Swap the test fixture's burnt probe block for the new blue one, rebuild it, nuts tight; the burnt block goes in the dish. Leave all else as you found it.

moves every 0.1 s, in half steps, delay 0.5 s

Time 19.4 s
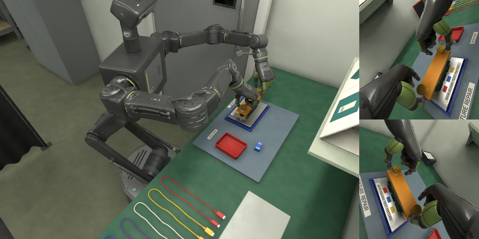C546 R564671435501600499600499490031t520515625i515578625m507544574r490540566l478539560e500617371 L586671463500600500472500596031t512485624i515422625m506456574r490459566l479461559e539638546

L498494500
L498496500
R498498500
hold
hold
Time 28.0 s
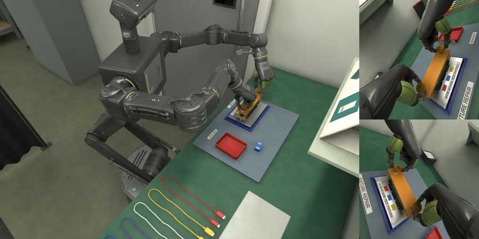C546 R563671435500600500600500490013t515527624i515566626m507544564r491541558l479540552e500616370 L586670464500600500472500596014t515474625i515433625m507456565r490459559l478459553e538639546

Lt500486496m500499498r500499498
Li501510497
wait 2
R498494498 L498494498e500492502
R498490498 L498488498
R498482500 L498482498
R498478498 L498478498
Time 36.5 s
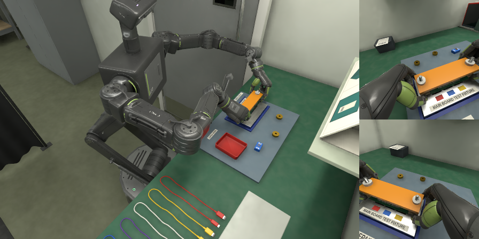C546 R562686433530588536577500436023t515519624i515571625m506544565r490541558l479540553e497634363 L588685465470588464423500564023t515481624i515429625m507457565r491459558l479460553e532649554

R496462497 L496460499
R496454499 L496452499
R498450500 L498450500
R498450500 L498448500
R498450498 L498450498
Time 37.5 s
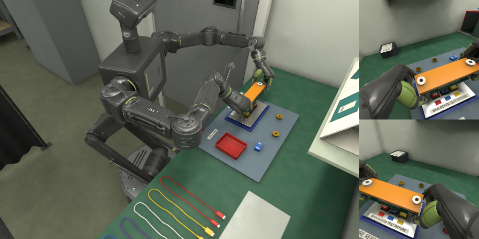C546 R562670433530588536577500436024t515519624i515571625m506545562r490542556l478541551e496626362 L588670465470589464423500564024t515481624i515430626m507455562r490457556l478458551e534643554

R568498442500486498500 L548496455500486500500
R571496438500486498500 L550498453500484500500
R570498440500484498500 L550498453500484498500
R565508446500486498500 L545508457500484498500
R559522451500488498500 L541522462500486498500
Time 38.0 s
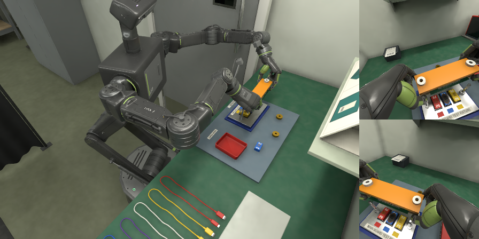C546 R570664427527589538581500441024t514519624i515571625m506545562r490542556l478541551e494623360 L594664460472588462419500559024t514481624i515430626m507455562r490457556l478458551e537640548

R544540465500490498500 L531542471500490498500e509510459
R528556476500494498500 L519558481500494500500e502518472
R512566488 L508566491
R501566496498500500500 L500568498500498498500
R496560499 L498560502
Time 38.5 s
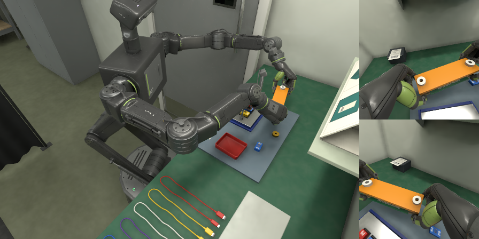C546 R591667410521588542589500454024t514519624i515571625m506545562r490542556l478541551e494628359 L609667447478588459411499546024t514481624i515430625m507455562r490457556l478458551e544640530

R498548500 L498548502
R498534500 L498534500
R496522499 L496522499
R496512499 L496512501
R496508499 L496506501
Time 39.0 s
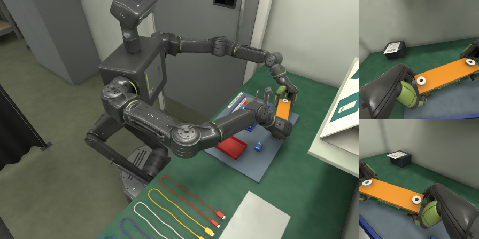C546 R595685406520588542590500457024t514519624i515571625m506545562r490542556l478541551e495637361 L613684444480588458410500543024t515481624i515430626m507455562r490457556l478458551e544647526

L498502500
hold
hold
R498498500t500511498i502489498r500501500 Lt501489498i501511497
Rt500504500i501496500 L498500500502500498500t500496499i500504499
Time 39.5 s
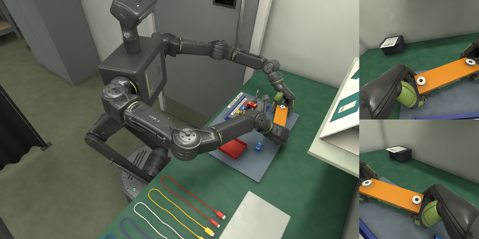C546 R595692406520589542590500457024t514519624i515571625m506545562r490542556l478541551e495640362 L613691444480588458410500543024t515481624i515430626m507455562r490457556l478458551e543650526

R498498500t500499500i500501500r500499500 Lt500501500i500499500
Rt500497500i499503500r500499500 L496496499t499503500i500496500
Rt500495500i499505500 L496484501t500505500i501495500
Rt501484499i500517499m500499505r500499504l500499503 L498466502498500502500t500513500i500484500m500501505r500502504l500502503
Rt501488500i501514500m500498507 L498438500t500508500i500488500m500502507l500501503
Rt501492500i501510500m500499508r500499507l501498506 L494420499m500501508r500502507l501502506e508460503
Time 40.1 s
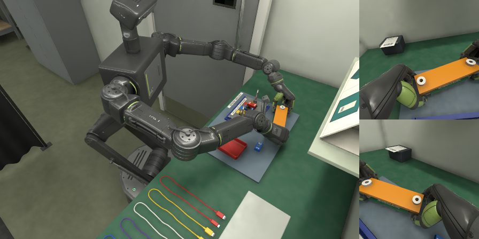C546 R595692406520589542590500457025t514519624i515572626m506545562r490543556l478541551e495641362 L613691444481589459410500543025t515483624i515430625m507455562r490457556l478458551e543650526

Rt500499500m500499507l500499504 L478428500507504495500t500499500i500499500m499500506r500500504l501501503
Rm500500505r500500504l500500502 L457450503513508492500m499500505r500500503l500500502
Rr500500502l500500502 L434474506518512489500r500500502l500500502
Rr500500502 L420490507523514485500m500500502
L414496506527516484500r500500502
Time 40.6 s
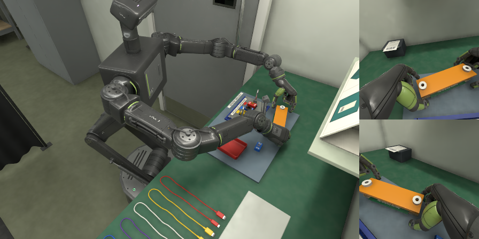C546 R595692406520589542590500457046t515505624i515587625m506544568r490541560l478540553e495641362 L613682444480588458410500543042t514493624i515415625m507456568r490459559l478459553e544647526

Rl501500501 L414496506527516484500r500500502l500500501
Rl501500501 L412496506527516484500l500500501
L416498507525516484500r500501501e495482515
Rl500500501 L428512505522512487500e499484506
L447526504517510493500l501501501
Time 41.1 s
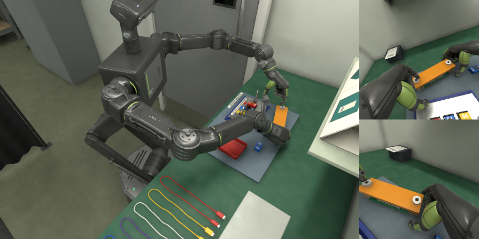C546 R595692406520589542590500457046t515505624i515589626m506544574r490540565l478539558e495641362 L595674447488597477415502553041t515492624i515415626m506456574r490459564l478460558e542639537

L469532501509506495500
L488528500502502498500
L496518501
hold
hold
